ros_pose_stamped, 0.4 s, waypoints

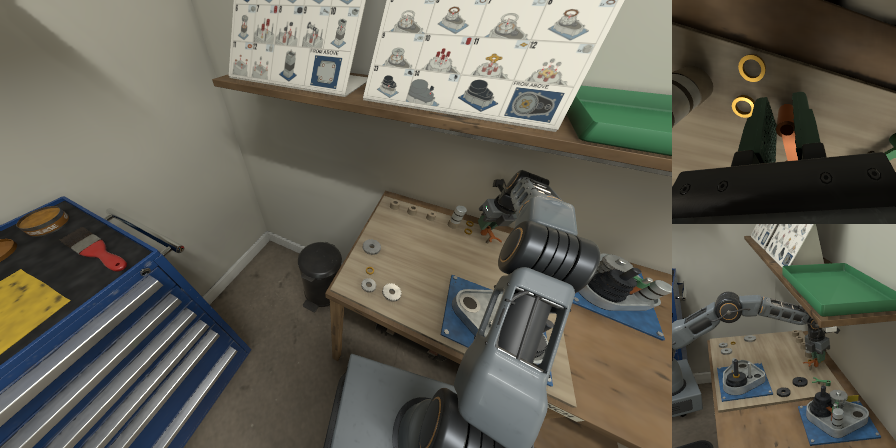R 674 -161 856, 20 5 -98, 26 -96 0, 19. Base. Camera 18 188 1408, 67 19 -72, 28 -96 0
pose: {position: {x: 0.6740, y: -0.1614, z: 0.8563}, orientation: {x: -0.986, y: -0.132, z: -0.102, w: 0.013}}
gripper: {position: 0.0189}
base: {forward: 0.0000, left: 0.0000, turn_left: 0.000}

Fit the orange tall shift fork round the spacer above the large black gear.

pose: {position: {x: 0.5466, y: -0.1618, z: 0.9159}, orientation: {x: -0.986, y: -0.132, z: -0.099, w: 0.013}}
gripper: {position: 0.0001}
base: {forward: 0.0001, left: 0.0000, turn_left: 0.000}
